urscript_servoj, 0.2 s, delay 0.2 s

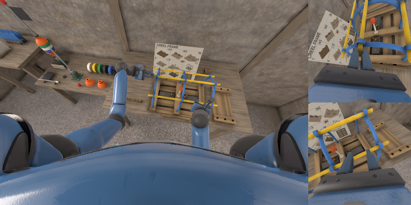R joints 0 -29 140 -26 -62 -151, 409 -302 252, 72 -38 -57, -47 -88 0, 40. L joints -3 23 89 49 -86 77, 623 19 269, 27 -77 -58, -81 14 -57, 13. Torso joints 728. Base. Head 0 63. Camera 93 0 874, 45 0 -89, 0 -100 0
servoj([0.0022, -0.5015, 2.4522, -0.4455, -1.0908, -2.6303]) # right
rq_move(146) # right
servoj([-0.0509, 0.4001, 1.5587, 0.8580, -1.5050, 1.3369]) # left
rq_move(221) # left
set_torso([0.728])
set_base([0.000, 0.000, 0.0000])
set_head([0.0017, 1.0995])

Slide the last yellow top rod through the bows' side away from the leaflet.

servoj([-0.0617, 0.3993, 1.5596, 0.8534, -1.4989, 1.3441]) # left
rq_move(255) # left
set_base([0.000, 0.000, -0.0001])
set_head([-0.0004, 1.0996])
